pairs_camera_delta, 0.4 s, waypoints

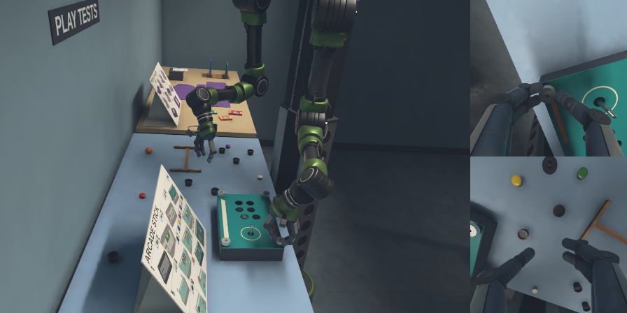R -122 -2 1460, -8 89 46, -60 -41 69, 42, tips 0 -30 145, 12 29 146, -12 29 146. L 141 258 1130, -8 89 46, -95 -21 23, 19, tips 0 19 146, 12 -17 147, -12 -18 147. Base. Camera 820, 8 -88 -46

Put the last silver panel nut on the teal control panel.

R: position x=+0 y=+0 z=+0 grip=-1 thumb thumb_x=+0 thumb_y=+1 thumb_z=+0 index index_x=+0 index_y=-1 index_z=+0 middle middle_x=+0 middle_y=-1 middle_z=+0 | L: position x=-1 y=+4 z=+2 grip=+10 thumb thumb_x=+0 thumb_y=+6 thumb_z=+0 index index_x=+0 index_y=-7 index_z=+0 middle middle_x=+0 middle_y=-6 middle_z=+0 | base forward=+0 left=+0 turn_left=+0.0
